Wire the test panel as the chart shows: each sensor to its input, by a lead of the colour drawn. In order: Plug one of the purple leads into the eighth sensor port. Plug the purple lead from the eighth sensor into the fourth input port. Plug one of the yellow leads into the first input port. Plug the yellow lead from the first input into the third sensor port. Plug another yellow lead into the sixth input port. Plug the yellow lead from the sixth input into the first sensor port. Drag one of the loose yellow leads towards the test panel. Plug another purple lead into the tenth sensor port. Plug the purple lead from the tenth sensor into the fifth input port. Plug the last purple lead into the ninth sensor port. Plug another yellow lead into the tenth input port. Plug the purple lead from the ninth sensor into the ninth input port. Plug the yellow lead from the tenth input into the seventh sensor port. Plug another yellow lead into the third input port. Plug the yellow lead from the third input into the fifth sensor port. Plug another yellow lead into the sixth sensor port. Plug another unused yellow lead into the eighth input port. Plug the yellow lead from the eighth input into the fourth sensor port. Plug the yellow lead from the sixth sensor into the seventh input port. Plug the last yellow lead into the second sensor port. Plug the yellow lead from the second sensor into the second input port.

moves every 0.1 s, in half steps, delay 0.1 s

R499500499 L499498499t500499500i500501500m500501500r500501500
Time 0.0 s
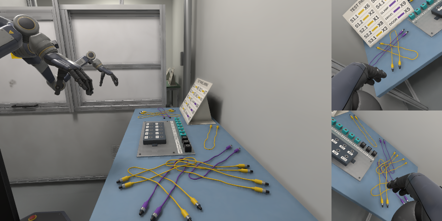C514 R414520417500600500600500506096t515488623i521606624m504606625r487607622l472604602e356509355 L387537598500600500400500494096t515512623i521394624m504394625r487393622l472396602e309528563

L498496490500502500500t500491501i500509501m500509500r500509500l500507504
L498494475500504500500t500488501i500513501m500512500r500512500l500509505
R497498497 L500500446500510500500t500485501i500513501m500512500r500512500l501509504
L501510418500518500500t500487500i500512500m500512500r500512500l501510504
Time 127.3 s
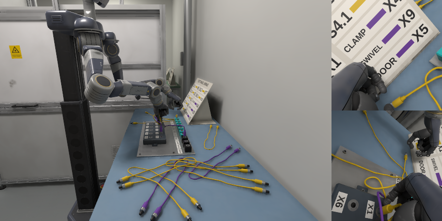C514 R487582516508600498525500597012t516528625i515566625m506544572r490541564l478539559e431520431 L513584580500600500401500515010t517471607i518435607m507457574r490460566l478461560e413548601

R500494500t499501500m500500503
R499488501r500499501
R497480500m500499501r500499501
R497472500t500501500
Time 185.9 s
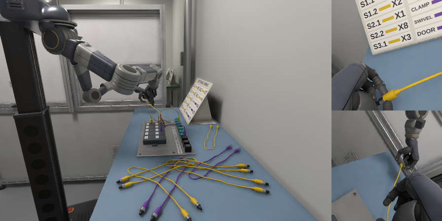C514 R473555531513597521455488588013t515527624i515566625m507543574r490540566l479539560e459511423 L459572598525594478410515459002t518465606i518442607m507455562r490457556l478458551e377547541

R492454573527484481500 L513468464456514453500
R492458573527484484500 L516472461455514452500
R492464573529486485500 L519474458455512455500
R492470573528486487500e497512546 L520478456456510459500
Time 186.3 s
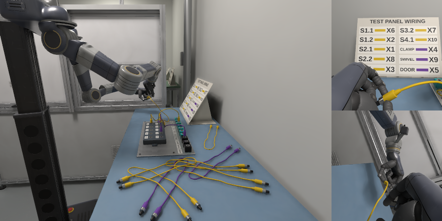C514 R472546546521589539443478580013t515527624i515566625m507543574r490540566l479539560e460512432 L463565589549572451414531460002t518465606i519442607m507455562r490457556l478458551e376547541

R493480566523488489500 L521482455461510466500
R492488557519492490500 L521486455469508472500
R490500547511494494500 L520488453479506481500
R492510536505498497500 L518490455488504489500
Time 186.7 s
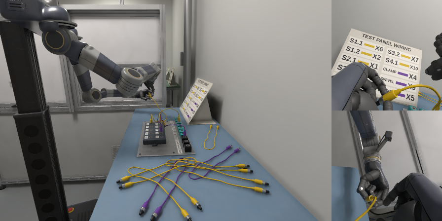C514 R470542563524578557434470569013t515527624i515566625m507543574r490540566l479539560e459515442 L469560578560538429421541455002t518465606i519443607m507455562r490457556l478458551e376547540

R494512522 L515492465494502495500
R495510509 L509496478
R496506502 L503498487
hold
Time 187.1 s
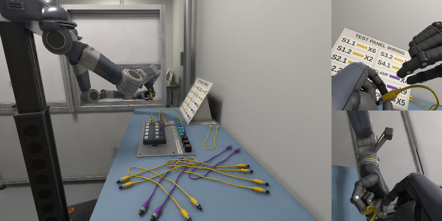C514 R470544568524578558434470568013t515527624i515566625m507543574r490540566l479539560e458516447 L472558572560533427422542454002t518465606i519443607m507455562r490457556l478458551e375548538

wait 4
R500498497
hold
hold
hold
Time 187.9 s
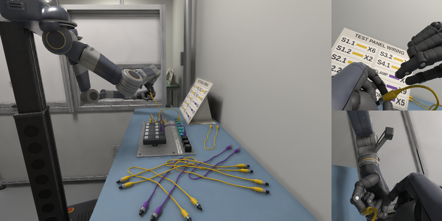C514 R470544568524577558434470568013t515527624i515566625m507543574r490540566l479539560e458517447 L472558571560533427422542454002t518465606i519443607m507455562r490457556l478458551e374548538

R497504500501498501500
R497512503
R495522506
R496528507
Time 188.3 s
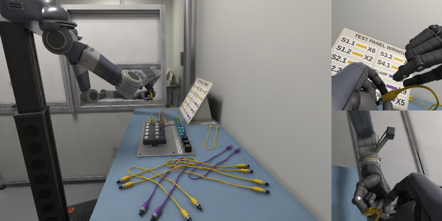C514 R470546568523577559433469568013t515527624i515566625m507543574r490540566l479539560e457517448 L472558571560533427422542454002t518465606i519443607m507455562r490457556l478458551e374548538

R495526506e495504512
R493520505
R496512502
R497508500
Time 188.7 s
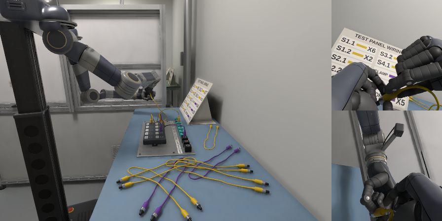C514 R469552570523577559433469567013t515527624i515566625m507543574r490540566l479539560e455519450 L472558571560533427422542454002t518465606i519443607m507455562r490457556l478458551e374547538

hold
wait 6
Rt500504500i500496500
hold
Rt500504500i500496500
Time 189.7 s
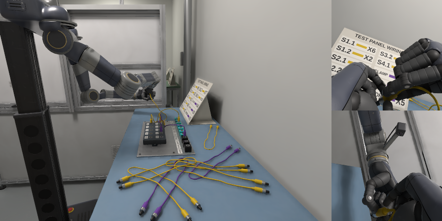C514 R469552570523577559433469568010t515529624i515564625m507543574r490540566l479539560e455519450 L472558571560533427422542454002t518465606i519443607m507455562r490457556l478458551e374548538

Rt500503500i500496500
Rt500503500i500496500
Rt500503500i501496500
Rt500504500i500501500
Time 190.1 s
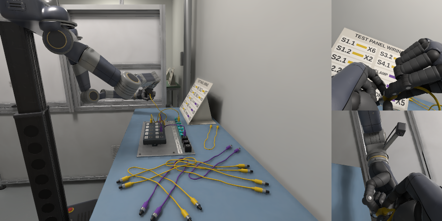C514 R469552570523577559433469568004t515533624i516560625m507543574r490540566l479539560e455519450 L472558571560533427422542454002t518465606i519442607m507455562r490457556l478458551e374548538

Ri501495499
Rt501513496i502485495m500500497r500500498l500501498
Rt502522491i504476490r500500497l501500497
Rt503525490i505474489m500500497r500500497l501501497
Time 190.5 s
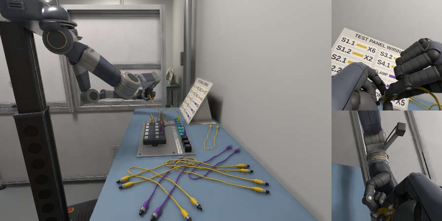C514 R469552570523577559433469568001t515535624i516558625m507543573r490540565l478539558e455519450 L472558571560533427422542454002t518465606i519442607m507455562r490457556l478458551e374548538

Rt503524490m500500497r500500497l501501497 Lt501492497i501508496
Rm500500497r500500497 Lt500499499i500502499
Rt503525490m500500497r500500497l500500498 Lt500501500i500499500
Ri505474488m500500497r500500497l500500498 Lt500502501i500498500
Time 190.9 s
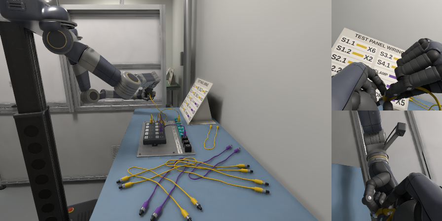C514 R469552570523577559433469568000t515535624i516558626m507544569r490541561l479540555e455519450 L472558571560533427422542454003t518466606i518442608m507455562r490457556l478458551e374548538

Lt500504500i500497499
Rm500500497r500501497l500501498 Lt500506500i499494499m500501502r500501501l500501501
Lm500501505r500503503l500500503
Rm500500497l500501498 Lt500502500m500501506r500502506l500501504
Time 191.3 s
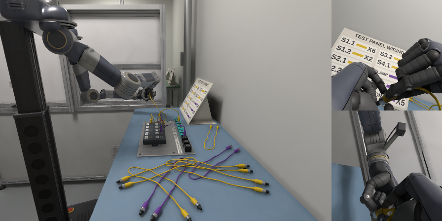C514 R469552570523577559433469568001t515535624i516558626m507544565r490541558l478541552e455519450 L472558571560533427422542454011t518471606i518436607m507455564r490458557l478459552e374548538

L496500502m500500506r500501504l501503504
Rm500501498r500501499l500501499 L492502512t500499500m500500506r500500503l501502505
L487502526i500501500m500500505r500500505l501501504
L479504542t500496499i500503499m500500502r500500503l501500502
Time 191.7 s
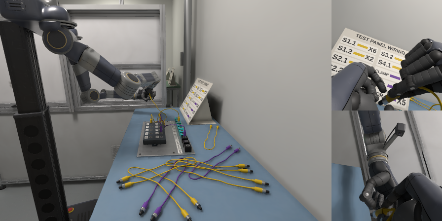C514 R469552570523577559433469568001t515535624i516558626m507544563r490542556l478542551e455519450 L471559573560533427421542455012t518472606i517434607m507456571r490460562l478461557e375547538

R501500496 L468498549504502504500t500499499i500501500m500500502r500500503l501500501
R511498491499504501500 L455486545519506514500t500496498i500503499m500500499r500499500l500500499
R525498484495514503500 L445478535536510526500t500501501i500499501m499500501r500500501l500500501
R537496476488526505500 L445476520547512534500t500501501
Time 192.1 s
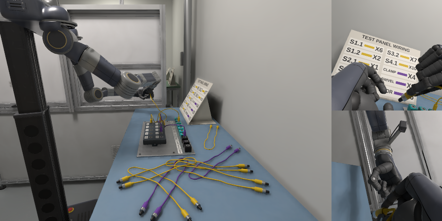C514 R471553569524578557435469570001t515535624i516558626m507545563r490542556l478542551e455519450 L463558584555544429417540461007t518469605i518437607m507456573r490460565l479461558e378546543

R549498471481540510500 L447476509552514538500m500500501r500500501
R560502468477550514500 L449480503555516538500
R565504466476556518500e534442498 L450482499557516535500
R566506468476558521500 L449484497559516533500
